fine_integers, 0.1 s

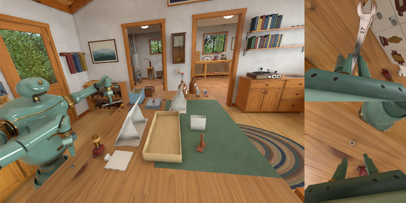R 428 -125 104, 0 0 -100, -69 72 0, 45. L 443 366 230, 0 0 -100, 68 -73 0, 16. Base. Camera 1072 -623 630, -22 91 -36, 98 20 -8
42753,-12526,10359,-11723,29114,-8,4542,44251,36587,22996,29192,11568,65,1627,0,0,0

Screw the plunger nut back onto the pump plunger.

41383,-14541,7399,-11303,29287,-11,4542,44262,36596,23017,29207,11574,89,0,5,0,0
